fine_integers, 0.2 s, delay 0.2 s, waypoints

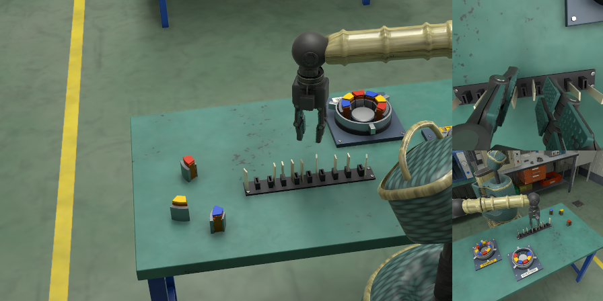R 677 -198 130, 0 -1 -100, -77 -64 1, 35. Base. Camera -492 737 1234, 68 -40 -61, -54 -84 -6
67708,-19790,13001,28339,-13241,39,3475,0,0,0

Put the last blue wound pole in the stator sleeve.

66745,-8429,12001,28436,-13226,-14,3476,38,1,-3
